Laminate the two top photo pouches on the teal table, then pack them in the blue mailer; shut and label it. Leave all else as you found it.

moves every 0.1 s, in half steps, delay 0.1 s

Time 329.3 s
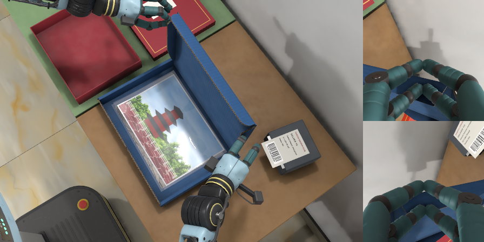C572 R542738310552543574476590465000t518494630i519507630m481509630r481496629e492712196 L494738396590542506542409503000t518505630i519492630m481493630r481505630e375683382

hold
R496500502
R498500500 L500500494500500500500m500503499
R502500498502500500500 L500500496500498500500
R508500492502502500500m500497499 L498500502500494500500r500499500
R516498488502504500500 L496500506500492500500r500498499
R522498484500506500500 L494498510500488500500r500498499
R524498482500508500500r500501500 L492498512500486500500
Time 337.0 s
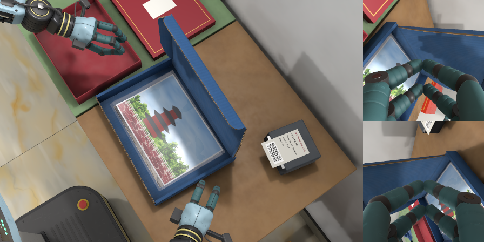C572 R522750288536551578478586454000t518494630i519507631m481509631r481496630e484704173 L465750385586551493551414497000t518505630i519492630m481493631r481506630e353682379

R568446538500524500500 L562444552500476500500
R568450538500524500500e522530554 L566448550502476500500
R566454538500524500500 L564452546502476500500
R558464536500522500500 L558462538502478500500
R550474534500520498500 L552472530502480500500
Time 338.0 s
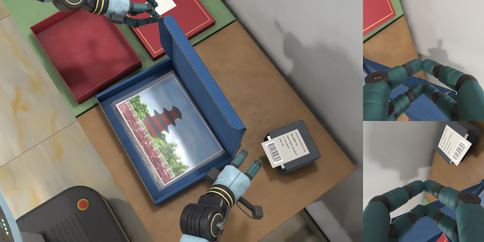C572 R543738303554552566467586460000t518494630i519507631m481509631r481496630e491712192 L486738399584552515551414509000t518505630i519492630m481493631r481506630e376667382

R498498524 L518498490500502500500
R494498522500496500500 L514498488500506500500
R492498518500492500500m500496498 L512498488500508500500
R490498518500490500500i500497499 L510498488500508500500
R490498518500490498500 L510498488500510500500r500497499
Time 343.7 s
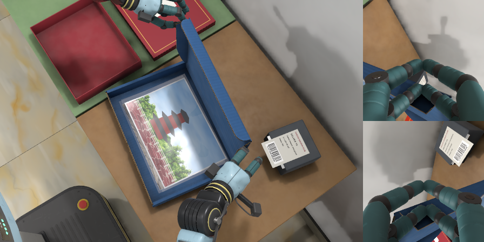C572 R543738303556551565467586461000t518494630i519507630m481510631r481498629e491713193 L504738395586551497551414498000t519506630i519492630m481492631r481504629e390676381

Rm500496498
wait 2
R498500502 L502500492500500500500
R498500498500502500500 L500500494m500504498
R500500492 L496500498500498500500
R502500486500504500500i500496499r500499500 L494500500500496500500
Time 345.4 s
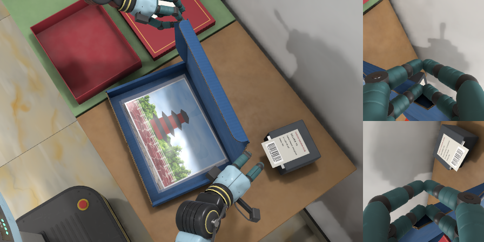C572 R544738300559552562464586462000t518494630i519507631m481509630r481496630e490713192 L502738395586551501551414501000t519506630i519492630m481492630r481506629e388674381

R492498512502492500500 L504498490500508500500
R492500512502492500500 L506498488500508500500
R494500510 L504498488500508500500
R494500508500496500500r500502499 L504498488
R494500506500496500500
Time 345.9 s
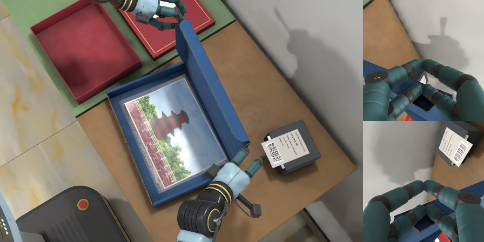C572 R543738302556551565466586462000t518494630i519507631m481509631r481497629e491713193 L503738395586551497551414498000t519506630i519492630m481492630r481505629e388676381

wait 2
R496500506i500497498
Rm500496498
hold
R494500504m500496498 Lm500504499
R492502504 L500502490r500501501
R488504502 L496504488500502500500
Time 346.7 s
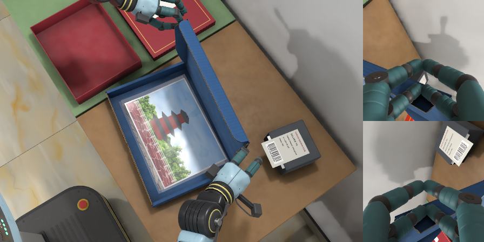C572 R543738302556551565467586461000t518494630i519507630m481510631r481497629e491713193 L503738394586551497551414498000t519506630i519492630m481491631r481504628e388676381

R484504500 L492506484i500504499m500504498
R478506498500498500500m500497499r500501500 L486506482
R472508496r500500501 L480508480
R466510492r500500501 L472508476500504502500
R460512490500496500500r500501500 L466512474
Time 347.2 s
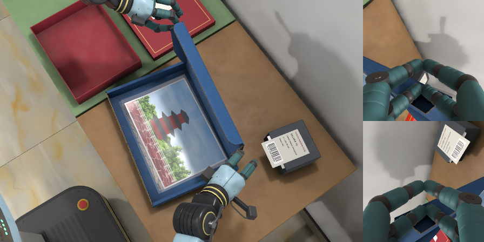C572 R539739301555551566467586461000t518494630i519507630m481510631r481497629e490713190 L499739393586551497551414498000t519506630i519493630m481491631r481504628e384676382

R454512488r500500499 L462512472
R452514486r500500499 L460514470500504500500
R450516484r500500501 L458516470m500503499
R450518484r500500501 L456518470500504500500
R450518484500496502500 L458518470
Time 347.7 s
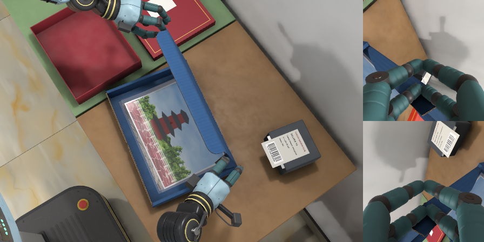C572 R530741297555551566468586461000t518494630i519507630m481510631r481498628e487713185 L490741389586551495551414497000t519506630i519493630m481491631r481504628e376676383

R454520486 L460520472
R460518488 L466518474500504500500
R468514492 L474514478
R476510496500498500500 L484510482
Lr500502501
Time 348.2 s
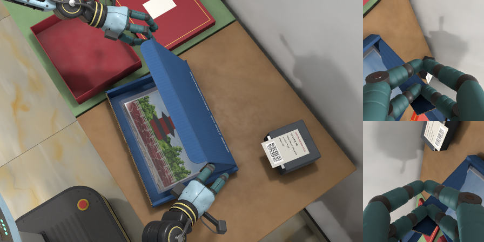C572 R524744294554551567468586460000t518494630i519507630m481511631r481498628e484713181 L483745386586551494551414496000t519506630i519493630m481491631r481503628e370678383

Rm500496498
hold
hold
R490504502 L496504490
R484508498 L490508488498502500500
R474516494502498502500 L482514482496502500500
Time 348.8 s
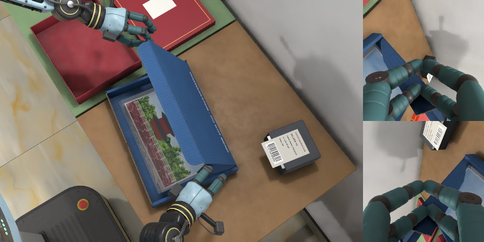C572 R522745294553551567468586460000t518494630i519507630m481511631r481498628e484714180 L482745385586551494551414496000t519506630i519493630m481491631r481503627e369679382

R466522490504498502500 L472522478496504498500
R458528488506496504500r500499501 L466528476494504498500
R454534484506496504500 L460534472494504498500
R452538484508496504500 L458538472494504498500
R450542484 L458542472494504498500m500503498
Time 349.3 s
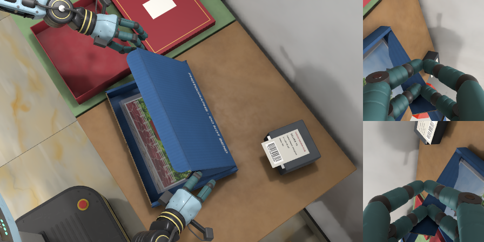C572 R515751290551550570467587462000t518494630i519507630m481511631r481498628e480714176 L475751382586550490550413498000t519506630i519493630m481491631r481503627e361685381

R450544484508498502500e462522482 L458546472494502496500
R452548486508496504500e460524484 L460548472492502496500
R454548486508496504500r500498501e462522486 L462548474494504496500r500503502
R458550488m500496499 L464548476494504496500
R462548488506498502500 L468548478
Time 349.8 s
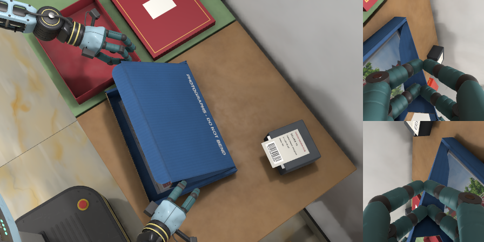C572 R506760287549548573467588465000t518494630i519507630m481510630r481498628e473717172 L467760378587548487548412501000t519506630i519493630m481490630r481503627e354694377

R466546490504498502500 L472546480496502498500m500504499
R472536494 L478536482
R478528496 L484528484
hold
L496508488
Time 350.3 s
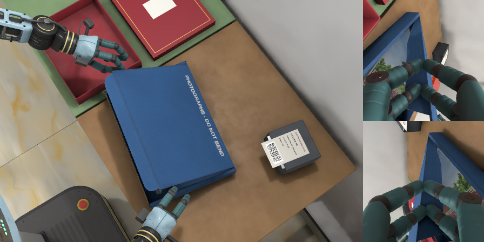C572 R502767285548547574467588466000t518494630i519507630m481510630r481497628e468720171 L462767376587547485547412502000t519506630i519493630m481490631r481503627e351699375

Li500503499
hold
R494500502502498500500
hold
hold
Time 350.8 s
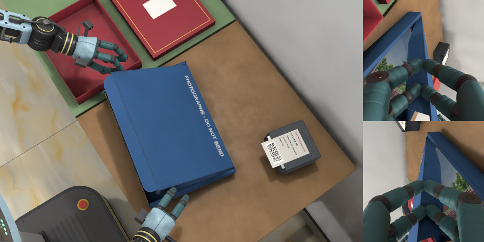C572 R502768285548547574467588466000t518494630i519507630m481510631r481497628e468720171 L462768376587547485548412502000t519506630i519493631m481490631r481503627e351699375

R496500504
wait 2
R496502504502500502500
R496502504504500502500 L502502490
R494506504508500504500 L500504490498502498500
R494508504512500504500 L500506490
R490512504514500506500r500500501 L498512488496500498500
